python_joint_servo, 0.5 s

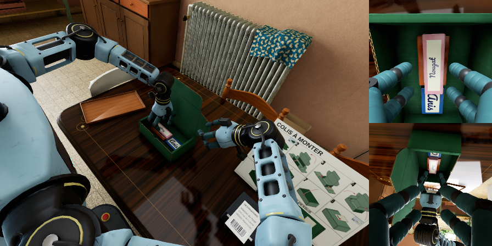R joints 92 59 -95 95 -47 59 17, 511 -137 237, 4 74 -67, -99 -5 -12, 25, tips 19 -21 131, 19 20 131, -19 21 131, -19 -21 131. L joints 92 26 -109 86 -87 71 59, 506 102 80, 0 0 -100, 100 1 0, 46, tips 19 31 131, 19 -31 131, -19 -31 131, -19 30 130. Torso joints 671. Base. Camera 125 -350 715, 53 44 -72, 73 -67 13
right.servo_j([1.609, 1.025, -1.662, 1.657, -0.823, 1.033, 0.290])
right.gripper.move(0.025)
right.move_thumb(0.019, -0.021, 0.131)
right.move_index(0.019, 0.020, 0.131)
right.move_middle(-0.019, 0.021, 0.131)
right.move_ring(-0.019, -0.021, 0.131)
left.servo_j([1.598, 0.457, -1.911, 1.493, -1.525, 1.247, 1.034])
left.gripper.move(0.046)
left.move_thumb(0.019, 0.031, 0.131)
left.move_index(0.019, -0.031, 0.131)
left.move_middle(-0.019, -0.031, 0.131)
left.move_ring(-0.019, 0.030, 0.130)
torso.move(0.671)
base.move(0.000, 0.000, 0.000)

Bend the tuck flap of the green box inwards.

right.servo_j([1.391, 0.944, -1.459, 1.519, -0.483, 0.961, -0.077])
right.gripper.move(0.026)
right.move_index(0.019, 0.021, 0.131)
right.move_ring(-0.019, -0.020, 0.130)
left.servo_j([1.750, 0.758, -1.885, 1.768, -1.512, 1.377, 0.669])
left.gripper.move(0.048)
left.move_thumb(0.019, 0.032, 0.131)
left.move_middle(-0.019, -0.032, 0.131)
left.move_ring(-0.019, 0.032, 0.131)
